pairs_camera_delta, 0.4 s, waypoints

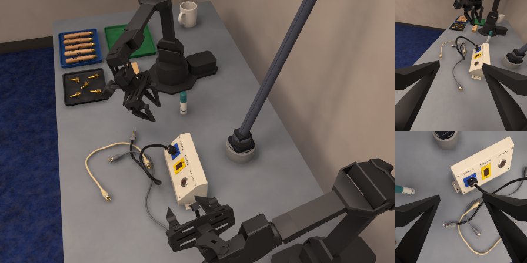R -133 -61 1206, 45 68 58, -16 70 -70, 66. L -31 174 913, -43 -31 85, 89 -32 33, 66. Camera 1034, 1 -68 -73

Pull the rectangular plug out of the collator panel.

R: position x=+33 y=+72 z=+5 rotation rx=+1.2 ry=-24.5 rz=-9.8 | L: position x=+0 y=+0 z=+0
